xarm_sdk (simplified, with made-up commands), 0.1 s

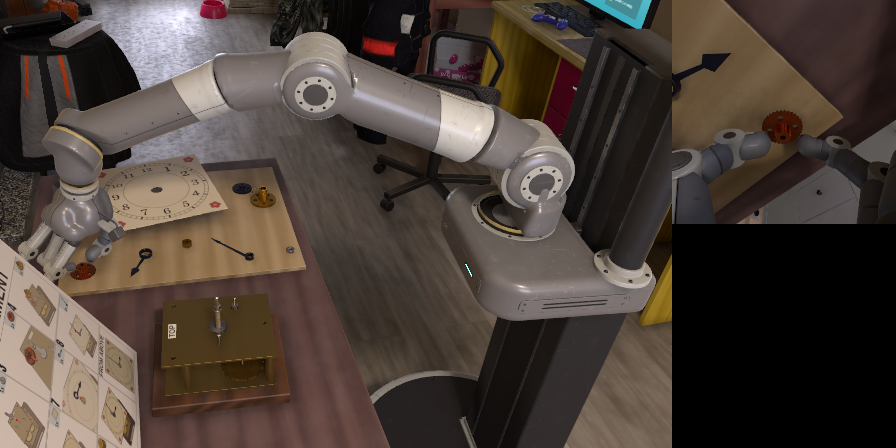R 826 -129 851, 15 -9 -98, 70 71 5, 25, tips 0 -25 158, 30 122 159, 0 23 160, -30 124 157. Base. Camera 568 834 1640, -18 -79 -59, -98 17 7
arm.set_servo_cartesian([826.4, -129.2, 850.7, 177.3, 9.9, 134.7])
arm.set_gripper_position(138)
arm.move_thumb(0.0, -25.0, 157.9)
arm.move_index(30.3, 122.5, 159.0)
arm.move_middle(0.0, 22.9, 160.0)
arm.move_ring(-30.3, 124.4, 156.7)
base.move(0.0, 0.0, 0.0)

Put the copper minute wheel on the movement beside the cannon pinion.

arm.set_servo_cartesian([826.5, -129.2, 845.6, 177.2, 9.9, 134.7])
arm.set_gripper_position(142)
arm.move_thumb(0.0, -25.7, 157.9)
arm.move_index(30.3, 125.2, 156.4)
arm.move_middle(0.0, 23.1, 159.9)
arm.move_ring(-30.3, 124.5, 156.6)
base.move(-0.1, 0.0, 0.0)
